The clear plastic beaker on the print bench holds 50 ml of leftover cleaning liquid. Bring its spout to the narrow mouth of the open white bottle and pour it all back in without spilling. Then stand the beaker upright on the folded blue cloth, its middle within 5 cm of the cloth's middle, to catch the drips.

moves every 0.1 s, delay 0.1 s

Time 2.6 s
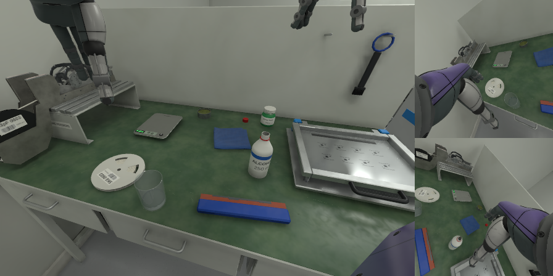C536 R556505347500600500452500588096t515488623i521606624m504606625r487607622e605498277 L462523313500600500548500413096t515512623i521394624m504394625r487393622e416494246

hold
R500501500
R503506503499501502500
R506515507497502505500
R509527511495503507500e509520504
R510539514493504510500e511528506
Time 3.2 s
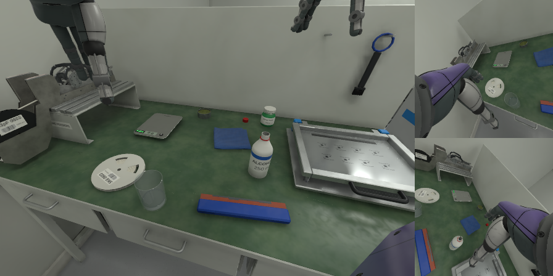C536 R558511350494600496454500589096t515488623i521606624m504606625r487607622e607503279 L462523313500600500548500413096t515512623i521394624m504394625r487393622e416494246

R507548515492504512500e512537508
R501559516490503515500e511546512
R491567516488502516500e507551514
R477575514486500517500e501556518
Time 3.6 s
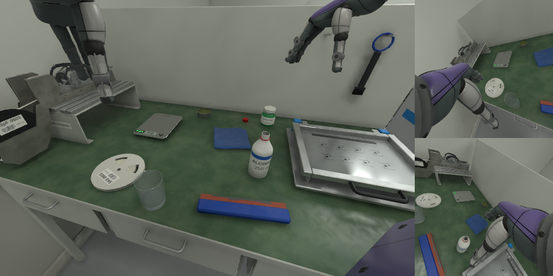C535 R557530358476596485456503590096t515488623i521606624m504606625r487607622e612521288 L462523315500600500550500414096t515512623i521394624m504394625r487393622e418494246

R462575510486498517500e494560521
R445572506487497518500e486562523
R431563502488495518500e478556524
R418553496490494518500e471551525
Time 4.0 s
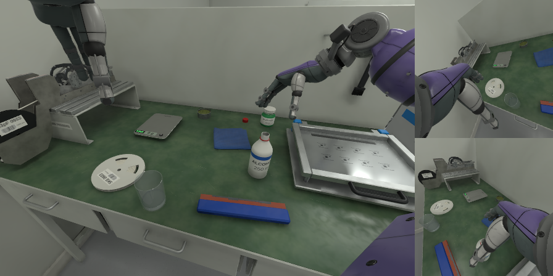C536 R540560358454582467453510588096t515488623i521606624m504606625r487607622e606546292 L462523313500600500548500413096t515512623i521394624m504394625r487393622e416494246

R410540491492493518500e465546525
R409527486494493517500e463538523
R413515482495493516500e462529521
R420507478496493514500e464522518
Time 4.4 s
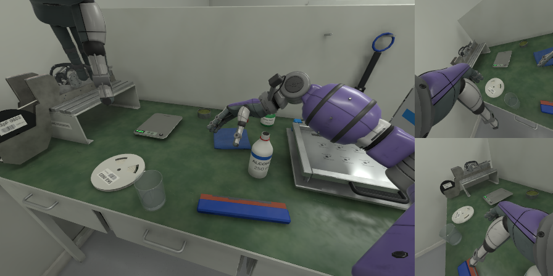C536 R498575352440562450440506580096t515488623i521606624m504606625r487607622e590562302 L462523313500600500549500413096t515512623i521394624m504394625r487393622e416494245

R433502478497494511500e468516514
R448499480498495508500e474511510
R465498485499497506500e482507507
R481499491e491504503
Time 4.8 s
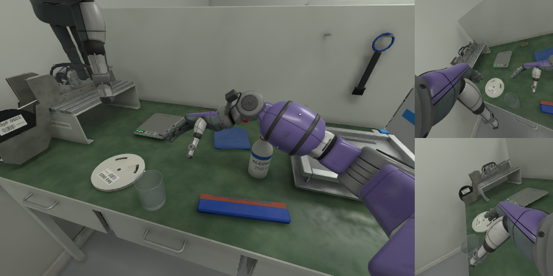C536 R476575344437553444434501575096t515488623i521606624m504606625r487607622e579567307 L462522313500600500548500413096t515512623i521394624m504394625r487393622e416493245

R493500497500500502500e497501501
R499498500500500501500e500499500
R501500501
hold
